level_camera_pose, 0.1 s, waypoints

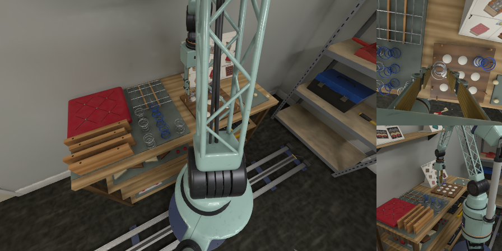R 26 541 657, -3 100 -1, 90 3 44, 53. Base. Head -58 54. Camera 687, 0 81 59, 100 0 0
R507635414497600499590503544053 B500500500 E500500

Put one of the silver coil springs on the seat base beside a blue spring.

R520635418500600500590500544042 E501500
